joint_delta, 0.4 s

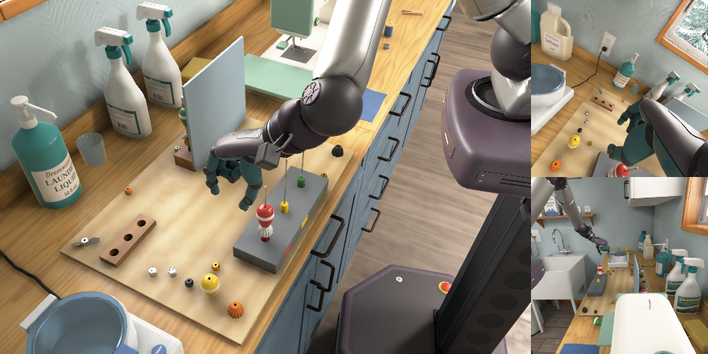R joints -4 46 55 106 84 -63 -51, 499 302 1078, 14 12 -98, 94 -31 9, 24, tips 15 20 125, 15 74 126, 6 44 74, -10 40 66, -22 40 58. Torso joints 815. Base. Camera 338 780 1608, 15 -70 -70, -98 -22 0

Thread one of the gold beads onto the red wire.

R428638427402473482587501t500500500i500500500m500500500r500500500l500499501 B500500500
